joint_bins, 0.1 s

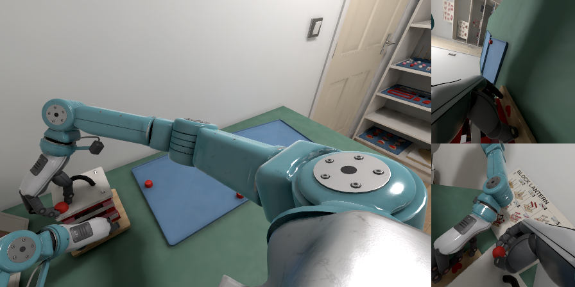R joints 77 25 -56 60 91 -80 -57, 593 -143 142, 0 -1 -100, 11 99 -1, 16, tips 11 31 124, 24 61 125, 6 62 125. L joints 71 -6 -84 51 91 -38 -82, 540 -167 23, 46 -22 -86, 40 92 -2, 45, tips 10 -5 124, 13 -88 125, 6 -43 73. Torso joints 290. Base. Head -59 37. Camera 118 -74 559, 41 -68 -60, -86 -52 0

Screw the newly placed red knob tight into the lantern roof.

125 134 128 142 119 138 155 2 129 130 127 128 127 127 128 126 127 128 128 128 128 128 128 128 121 128 128 128 128 128 128 128 128 128 128 128 128 128 128 128
